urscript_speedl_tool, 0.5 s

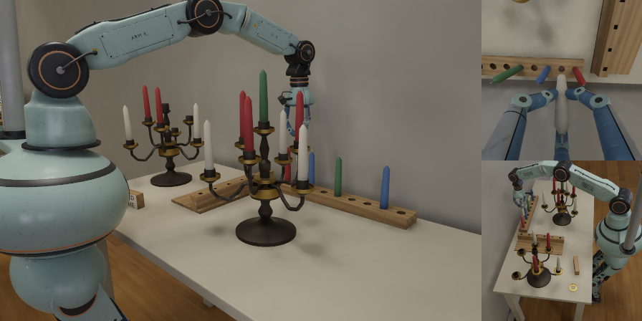R 185 238 1196, 1 100 0, -27 1 96, 15, tips 0 -15 147, 13 7 147, -14 8 147. Base. Camera 1172, -1 26 96, 100 3 0

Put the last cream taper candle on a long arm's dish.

speedl(in_tool([0.065, 0.115, -0.137, 0.00, 0.00, 0.02]), a=5)
rq_move(255)
set_thumb([0.000, 0.000, 0.000])
set_index([0.000, 0.000, 0.000])
set_middle([0.000, 0.000, 0.000])
set_base([0.000, 0.000, 0.000])
